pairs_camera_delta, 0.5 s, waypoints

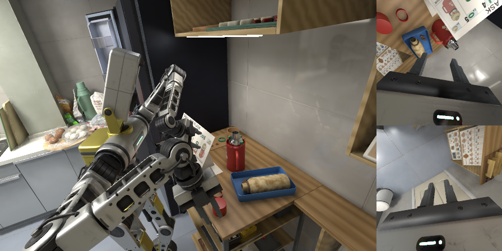R 63 237 506, 44 84 32, 88 -47 3, 25. L 45 65 873, 64 36 68, 9 -91 39, 58. Base. Camera 1630, -12 -88 -46

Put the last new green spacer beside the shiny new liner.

R: position x=+0 y=+0 z=+0 | L: position x=+7 y=-11 z=+29 rotation rx=-8.9 ry=-6.9 rz=-5.4 grip=-27 | base forward=+0 left=+0 turn_left=+0.0
